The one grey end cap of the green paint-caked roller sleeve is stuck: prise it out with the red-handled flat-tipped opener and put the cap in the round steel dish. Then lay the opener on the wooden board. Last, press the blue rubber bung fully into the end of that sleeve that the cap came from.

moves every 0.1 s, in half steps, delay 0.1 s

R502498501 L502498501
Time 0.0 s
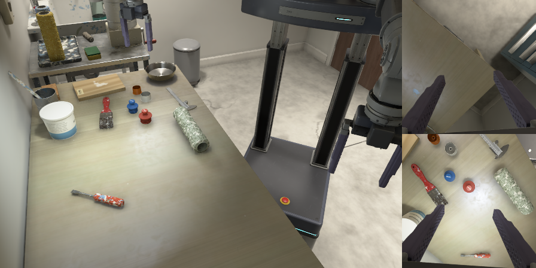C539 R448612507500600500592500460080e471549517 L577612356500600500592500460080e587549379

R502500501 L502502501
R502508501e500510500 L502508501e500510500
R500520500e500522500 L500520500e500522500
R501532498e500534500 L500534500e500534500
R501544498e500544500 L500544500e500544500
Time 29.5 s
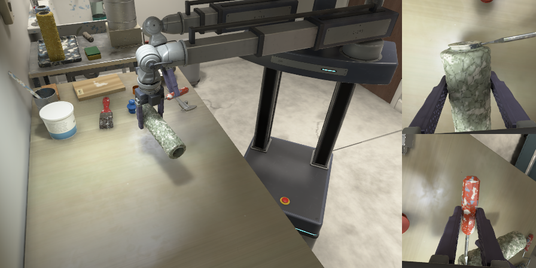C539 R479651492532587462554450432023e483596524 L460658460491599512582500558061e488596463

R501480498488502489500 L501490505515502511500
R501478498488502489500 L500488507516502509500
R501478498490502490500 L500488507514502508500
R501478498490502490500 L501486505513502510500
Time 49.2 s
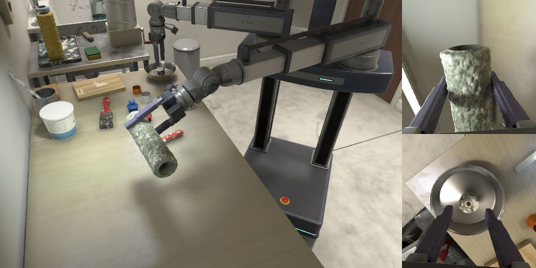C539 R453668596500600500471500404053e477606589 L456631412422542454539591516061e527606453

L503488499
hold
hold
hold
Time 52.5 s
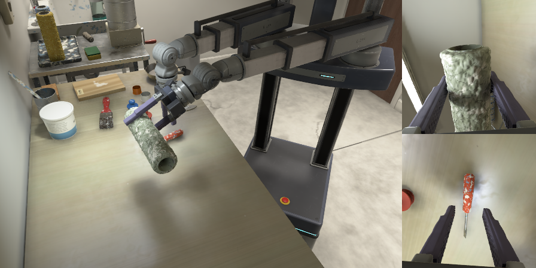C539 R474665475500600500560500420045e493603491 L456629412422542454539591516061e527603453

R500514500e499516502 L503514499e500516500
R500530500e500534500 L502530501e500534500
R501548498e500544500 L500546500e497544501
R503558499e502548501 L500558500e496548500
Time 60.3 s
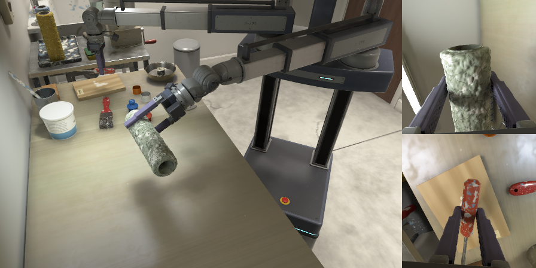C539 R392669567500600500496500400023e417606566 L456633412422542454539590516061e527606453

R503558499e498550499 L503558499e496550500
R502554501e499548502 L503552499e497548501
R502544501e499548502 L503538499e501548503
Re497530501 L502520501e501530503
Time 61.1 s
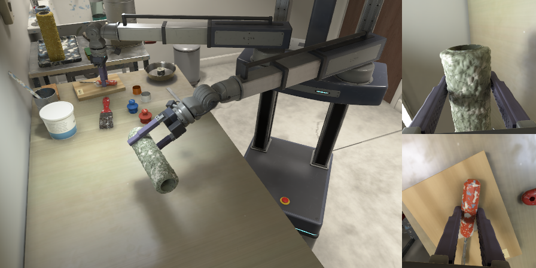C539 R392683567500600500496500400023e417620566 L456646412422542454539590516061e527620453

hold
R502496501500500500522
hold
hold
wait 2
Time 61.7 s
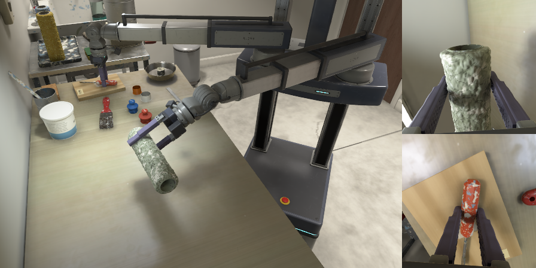C539 R392683567500600500496500400032e417620566 L456646412422542454539591516061e527620453

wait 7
R501496498
hold
hold
hold
R503492499 L503494499
R503482499e500486500 L503482499e500486500
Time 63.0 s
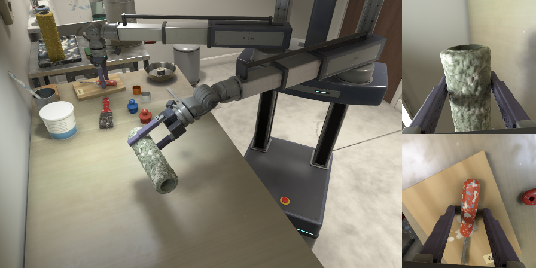C539 R392683567500600500496500400045e417620566 L456646412422542454539591516061e527620453

R503464499e500470500 L503466499e500470500
R500448500e498456499 L503448499e499456502
R500436500e498450499 L503438499e501450503
R500434500e500450500 L503436499e501450503
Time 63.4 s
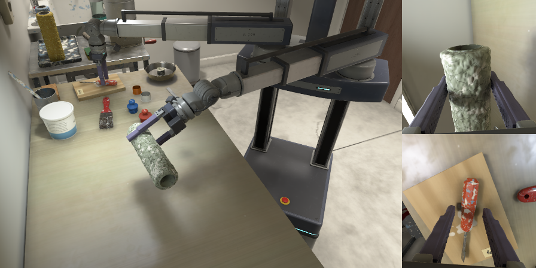C539 R392676567500600500496500400045e417612566 L456640412422542454539591516061e527612453

R503436499e500452500 L500442500e499452502
R503444499e500452500 L500452500e497452501
R503460499e500464500 L503468499e496464500
L503486499
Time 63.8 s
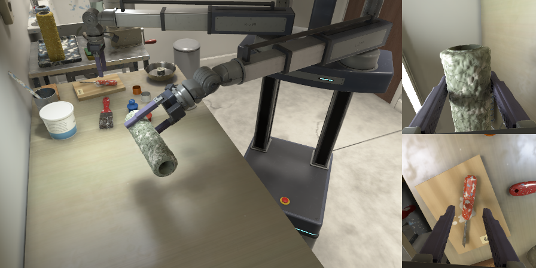C539 R392666567500600500496500400045e417603566 L456630412422542454539591516061e527603453

hold
hold
hold
R506496494
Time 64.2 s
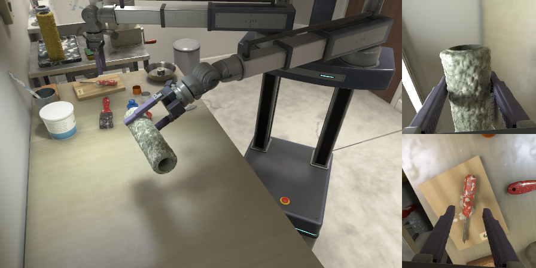C539 R392666566500600500496500400045e417603566 L456629412422542454539591516061e527603453

R527496469500496500500
R552496442500490500500
R567496425500484500500
R570496423500484500500
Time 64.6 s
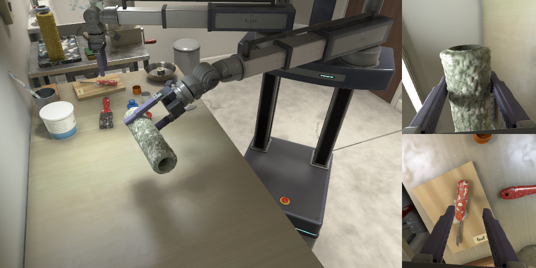C539 R396666561500600500499500400045e422603561 L456629412422542454539591516061e527603453

R569496422500484500500
R569496422500486500500
R568496424500486500500
R568496424500486500500
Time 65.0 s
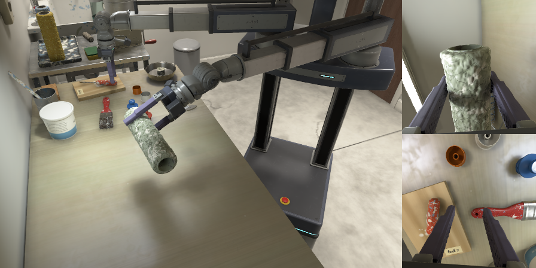C539 R410666546500600500510500401045e435603548 L456629412422542454539591516061e527603453

R568496424500484500500
R569496422500484500500
R568496424498484499500
R562496429498486499500
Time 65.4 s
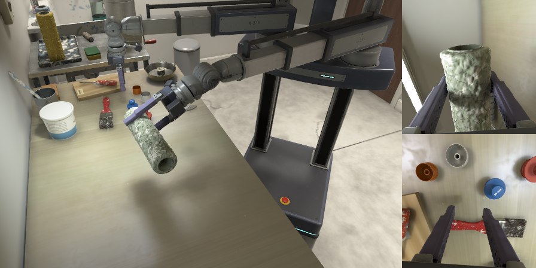C539 R425665528500600501522501402045e451603532 L456629412422542454539591516061e527603453

R542496452
R519496479500496500500
hold
hold
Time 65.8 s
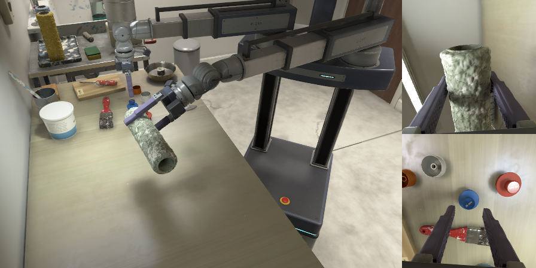C539 R431665520500600500527500404045e456603527 L456629412422542454539591516061e527603453

hold
R502502501 L503502499
R502514501e499518502 L503514499e500518500
R500532500e499534502 L503532499e500534500
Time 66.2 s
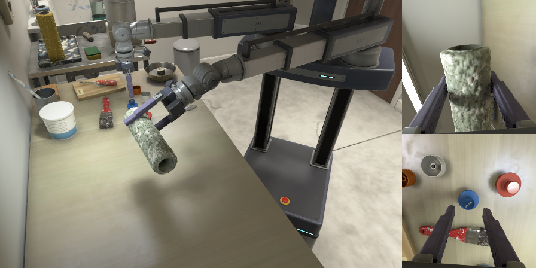C539 R431667520500600500527500404045e456604527 L456630412422542454539591516061e527604453

R500548500e500544500 L503548499e498544499
R501554498e500550500 L503554499e498550499
R503550499e502548501 L503550499e498548499
R503540499e502542501 L503536499e501542503
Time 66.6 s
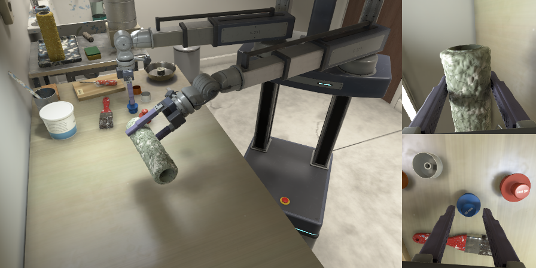C539 R431675520500600500527500404045e456611527 L456639412422543454540590517061e527611453

Re502524501 L502518501e499524502
hold
hold
hold
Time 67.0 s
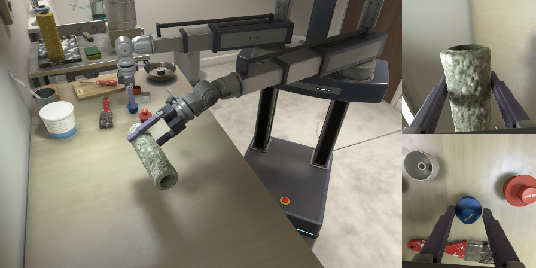C539 R431679520500600500527500404045e456616527 L456643412422542454539591516061e527616453

hold
R502498501500500500460
R502498501500500500460
R503498499500500500460
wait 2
R500496500499500502461
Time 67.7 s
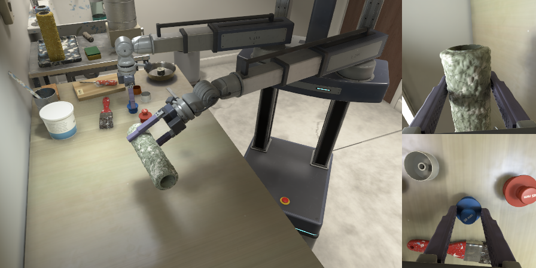C539 R431679520500600500527500404030e456617527 L456643412422542454539591516061e527617453

hold
hold
hold
hold
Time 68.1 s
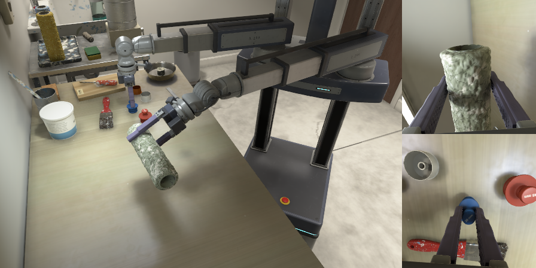C539 R431679520500600500527500404018e456617527 L456643412422542454539591516061e527617453

hold
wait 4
R503492499 L503494499
R503482499e498484499 L503482499e500484500
R503464499e498468499 L503466499e500468500
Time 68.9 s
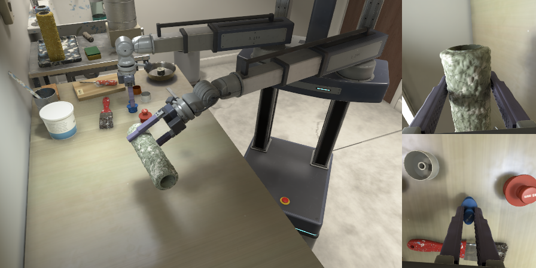C539 R431679520500600500527500404016e456615527 L456643412422542454539591516061e527615453

R502448501e498456499 L503448499e499456502
R502438501e498450499 L503438499e501450503
R502434501e498452499 L502436501e501452503
R503436499e498452499 L502440501e501452503
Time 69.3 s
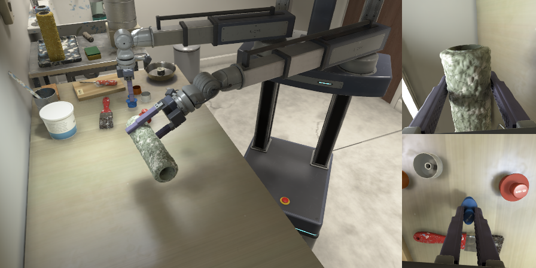C539 R431670520500600500527500404016e456606527 L457633412421541454538591516061e527606454

R501438498e498452499 L502444501e499452502
R501444498e498452499 L501452498e498452499
R502458501e498462499 L501466498e497462498
hold
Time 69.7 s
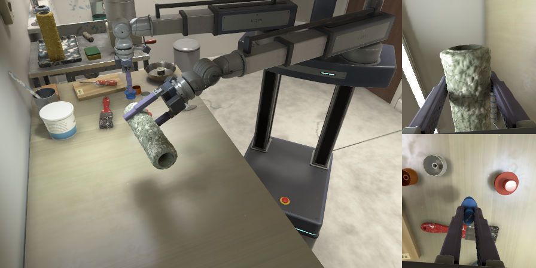C539 R431661520500600500527500404016e456599527 L456625412421541454538591516061e527599454

hold
hold
hold
hold
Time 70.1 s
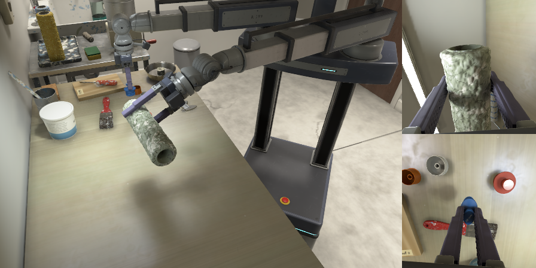C539 R431659520500600500527500404016e456596527 L456623412422542454539590516061e527596453

R513496486490500494500 L508524523512500491500
R525494473478500487500 L511552548526502483500
R533490466470498485500 L512566563533504475500
R533484466470498485500 L513562561533506475500
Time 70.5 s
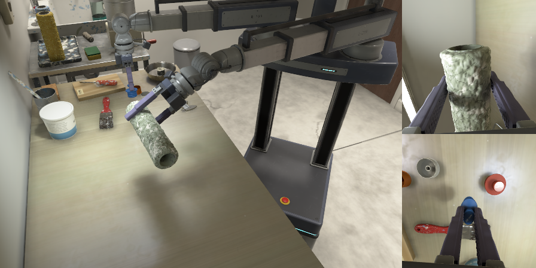C539 R434659517505599490527489404016e456596529 L457629418425553460546585526061e526596455

R533480466470498485500 L513558561533506475500
R532476465467498485500 L514556564535506476500
R531472467467498485500 L514552564533508475500
R531470467468496488500 L514544564533510475500
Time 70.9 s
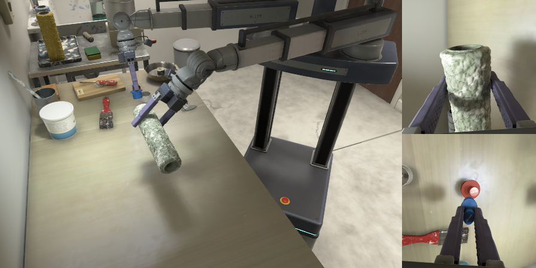C539 R440655510515594469526466410016e456596534 L460641430434572477560568542061e524596457

R531464467469496489500 L514538564532510477500
R532460468469496489500 L515532562532510477500
R532456468468496488500 L515528562532512477500
R531454467468496488500 L515522562532514477500
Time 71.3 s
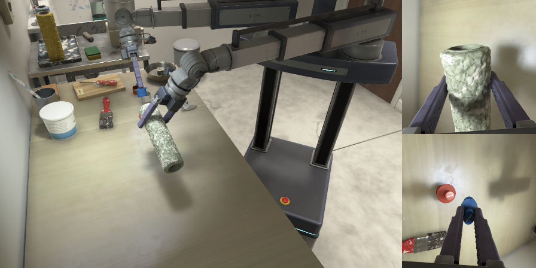C539 R447648503524582448525443422016e457596540 L462650445447585502574545550061e518596455

R531450467467496490500 L516516565532514477500
R531448467466496492500 L516510565532514477500
R532444468466496492500 L516504565530516476500
R531442470467494493500 L517498563530518476500
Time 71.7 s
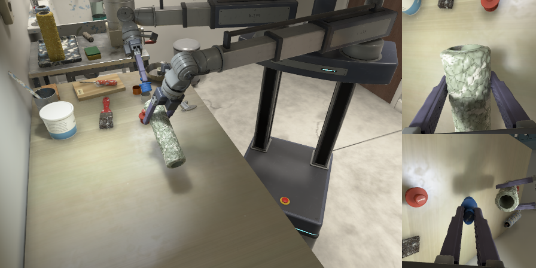C539 R453638497531566432523425437016e459596543 L465652457463589525584521550061e511596453

R530440469467494493500 L515490562529518478500
R530442469469496494500 L514484559528518479500
R528464463480498498500 L509484540521512487500
R527490458495498501500 L505486519514506496500
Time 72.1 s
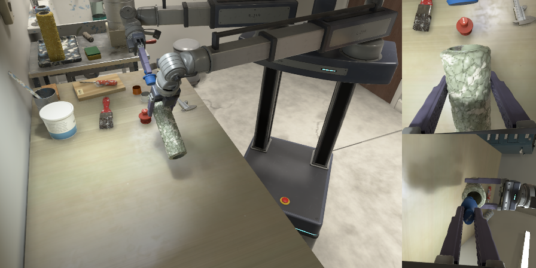C539 R458629491535552422521415452016e461596544 L467651468478587544591502542061e505596452

R520506461503500502500 L502490504508500502500
R514506471 L502492501
R508502486502500501500
R505500491502500501500 L500496500502500501500
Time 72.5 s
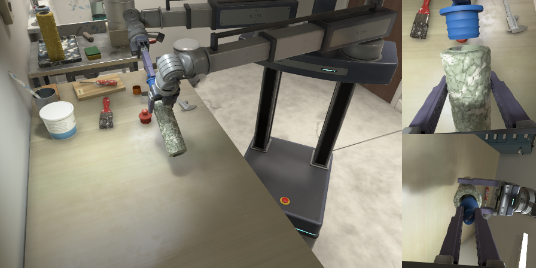C539 R461630484535553423522415452018e465596538 L468649469478585548591500542061e504596451

hold
hold
L503498499
R502498501
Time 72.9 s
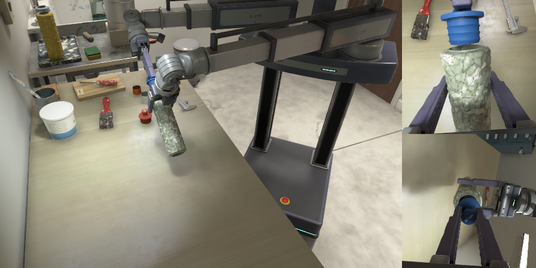C539 R461630484535554423522416451023e465596537 L467649469478584549591500542061e504596450

hold
R503490499496500500500 L501492503503500502500
R503476499489500496500 L499480506512500507500
R504472498487500495500 L499476506516500509500
R503482495 L500482504
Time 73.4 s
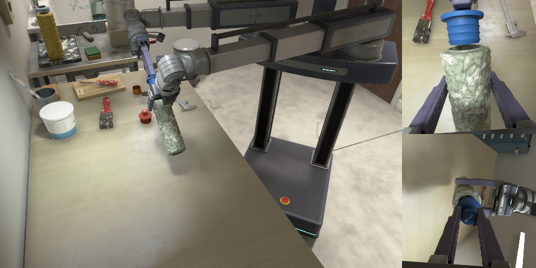C539 R461628484535550421521413455024e465596538 L467647470476581553591500542061e504596449

R504494493498500499500 L501490503505500503500
R503500495502500501500 L502494501
R504504498
R502506501503500502500
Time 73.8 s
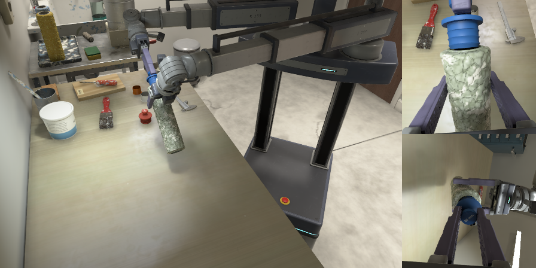C539 R462627483536549420521413456024e464596538 L467646471474579556591500542061e505596447

R502508501505500503500 L503500499498500499500
R503512499507500504500 L504506498495500497500
R504516498510500503500 L505508496493500496500
R503516495510500503500 L504510493490500497500
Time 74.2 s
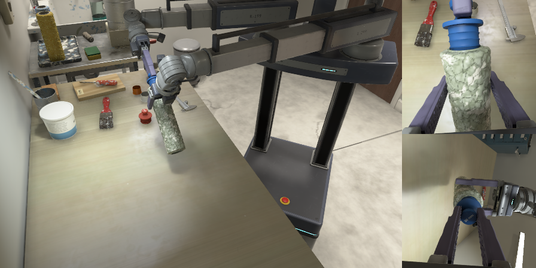C539 R462629483535552422522414453024e465596537 L467647470475581554591500542061e505596448

R504514493507500504500 L503506495492500498500
R506508490505500503500
R508502491
R506502490
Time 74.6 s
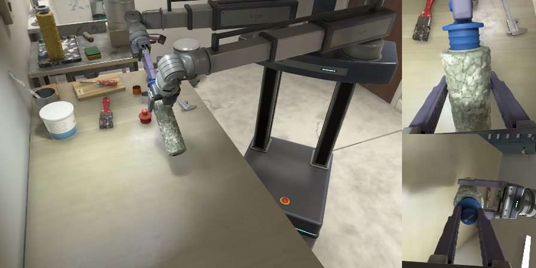C539 R462631481534555424523417450024e466596535 L467648469477583550591500542061e505596450

R505502491 L501494503502500501500
hold
R505500496 L501496505
R505500496
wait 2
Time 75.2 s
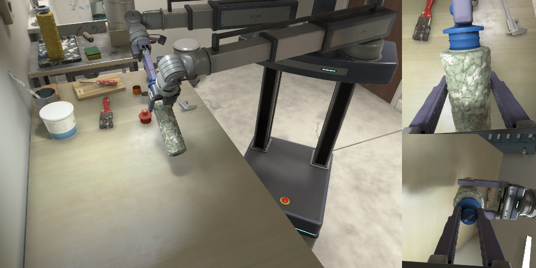C539 R463631481534556424524417449024e466596534 L468648469476583550591500542061e505596449

R506502490502500501500 L500494504
R509504484503500502500 L500494504502502501500
R510506483 L500492504503502502500
R511506481503500502500 L500492507
R510506483503500502500 L499492509503500502500
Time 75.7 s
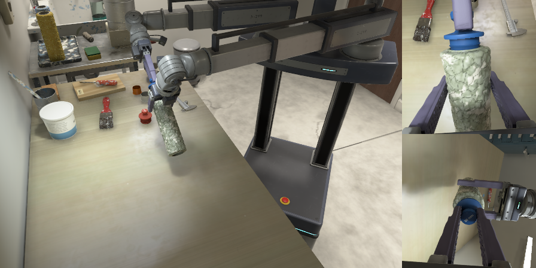C539 R463632479534557425524418449024e467596533 L467648469476583551591500542061e505596449

R510506483503500502500 L499492509503500502500
R510506483503500502500 L499492509503500502500
R510506483503500502500
hold
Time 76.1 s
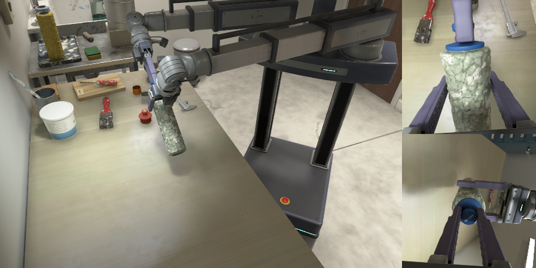C539 R464633477533558426525419447024e468596530 L468648469475582552591500542061e505596448

hold
L497490512506502501500
hold
hold
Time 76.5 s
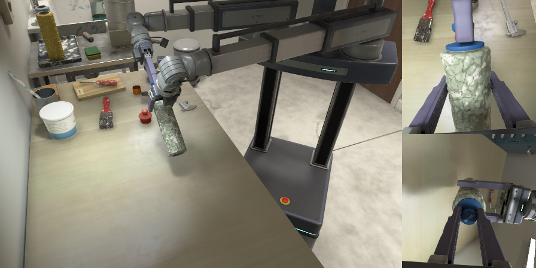C539 R464633477533558426524419447024e468596530 L468648468476582552591500542061e505596448

hold
R504498500500498500500 L497494512502500501500
R500496507498498499519 L498496511500500500500
R500494507 L499498509
hold
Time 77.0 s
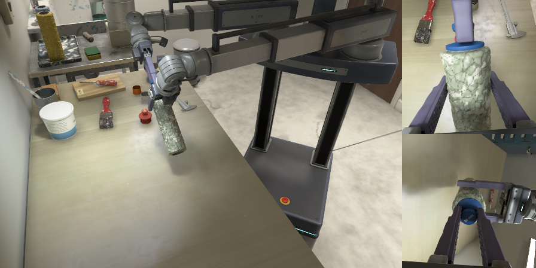C539 R464633478534558426524419447024e468596531 L467647470476582552591500542061e505596449

hold
hold
hold
R501496503 L501498498
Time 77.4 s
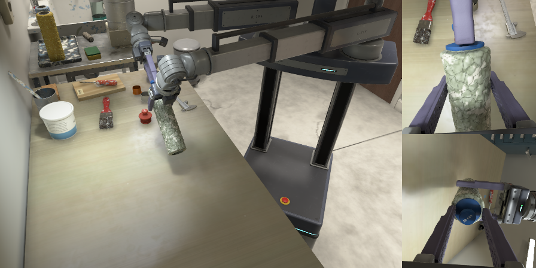C539 R464633478534558426524418448043e468596531 L467648470476582552591500542061e505596449

R495492513496500500500 L502502497497500498500
R487486530494500499500 L505506496495500497500
R476478553490502497500 L505510496490500497500
R472474565490500494500 L507514500487500495500
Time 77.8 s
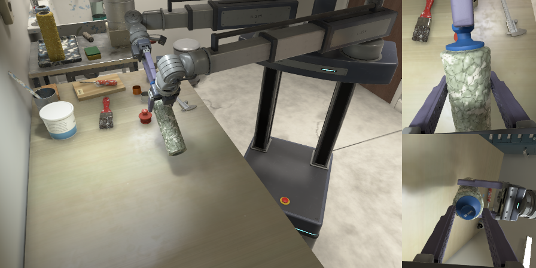C539 R462631482534555424524417450043e466596534 L467649470477583550591500542061e504596449

R479480548491500495500 L521524524479502488500
R493490519 L537530552472502481500
L550532569466504478500
L552526570465502480500
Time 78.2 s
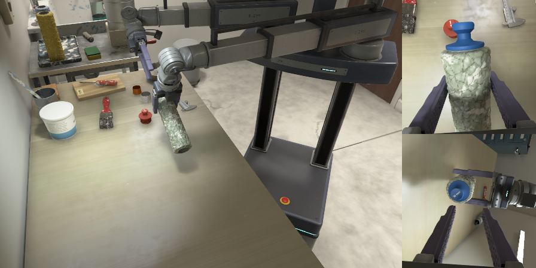C539 R459628490535551422521414454043e462596543 L473655477487593534591497541061e505596466

L550520569466502483500
L548516569464502486500
L548510569463502488500
L543504565464502491500
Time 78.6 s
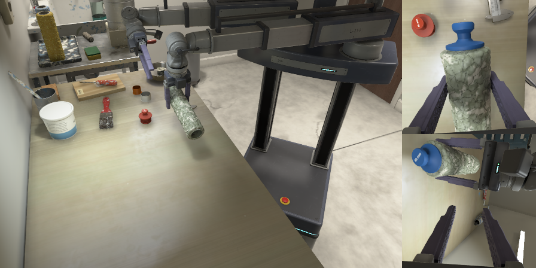C539 R459628490535551422521414454043e462596543 L482658490497599513592497540061e507596484

L529500542475502495500
L512498516
hold
hold
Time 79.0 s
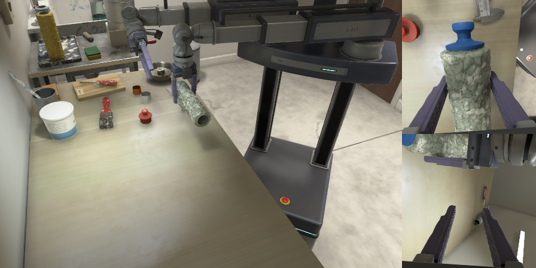C539 R459628490535551422521414454043e462596542 L486659497500600499592500540061e511596502

hold
R503502499 L503500499
R503512499e500514500 L503512499e498514499
R501528498e500530500 L501528498e498530499
R501542498e500542500 L501542498e498542499
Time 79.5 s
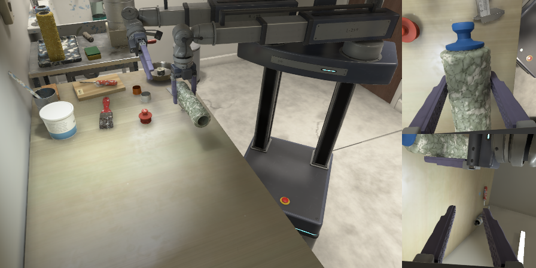C539 R459630490535551422521414454043e462599542 L486661497500600500592500540061e511599501

R501556498e501548498 L501556498e498548499
R503562499e502550497 L503562499e500550500
R502558501e501548498 L503560499e498548499
R502552501e500548500 L502560501e498548499
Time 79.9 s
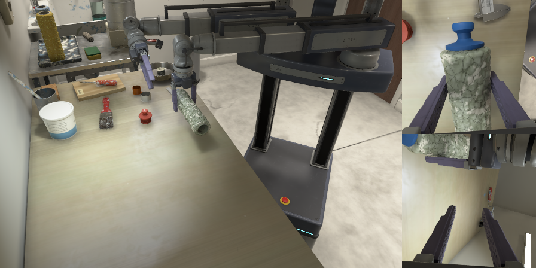C539 R459641490535553422522415452043e462609542 L486670497500600500592500540061e511609501

R500550500e500548500 L500558500e498548499
R501550498e500548500 L500558500e497548501
R501550498e500548500 L501558498e498548499
R503544499e499548502 L503550499e500548500
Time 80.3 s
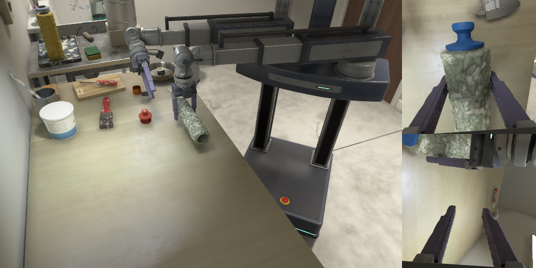C539 R459650490535552422522415452043e462616542 L486679497500600500592500540061e511616501

R503532499e500542504 L503538499e500542500
R503516499e499524502 L501520498e498524499
hold
hold
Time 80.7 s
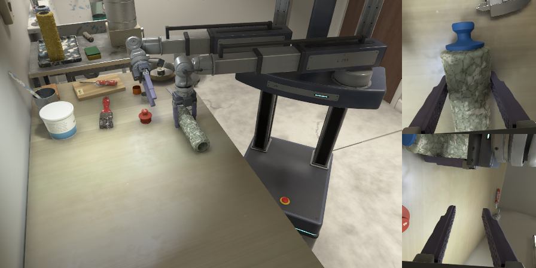C539 R459656490535551421521414454043e462624542 L486687497500600500592500540061e511624501

hold
L502498501
hold
L502498501500500500519
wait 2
L501498498
hold
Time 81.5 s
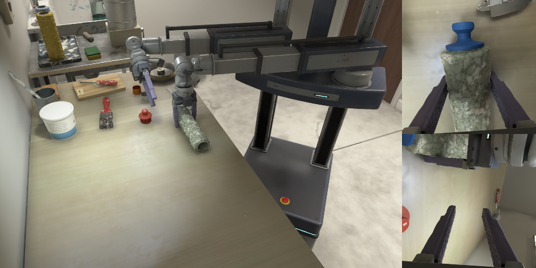C539 R459656490535551422521414454043e462624542 L486687497500600500592500540063e511624501

hold
hold
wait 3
R500496500 L503496499
R500486500e499488502 L503486499e500488500
